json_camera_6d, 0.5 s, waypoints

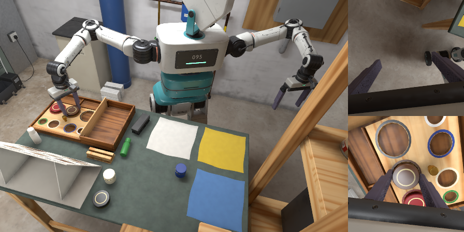R -538 -32 1162, -7 68 73, -66 52 -55, 67. L 577 -55 1132, -7 68 73, -97 12 -20, 128. Base. Camera 898, 7 -68 -73
{"right": {"position": [-0.538, -0.032, 1.162], "rotation": [0.750, 0.518, -0.412, -0.658, 0.518, -0.546], "gripper": 0.067}, "left": {"position": [0.577, -0.055, 1.132], "rotation": [0.224, 0.720, -0.657, -0.972, 0.118, -0.202], "gripper": 0.128}, "base": [0.000, 0.000, 0.000]}

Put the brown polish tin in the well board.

{"right": {"position": [-0.538, -0.030, 1.163], "rotation": [0.750, 0.518, -0.412, -0.658, 0.518, -0.546], "gripper": 0.083}, "left": {"position": [0.577, -0.055, 1.132], "rotation": [0.224, 0.720, -0.657, -0.972, 0.118, -0.202], "gripper": 0.128}, "base": [0.000, 0.000, 0.000]}
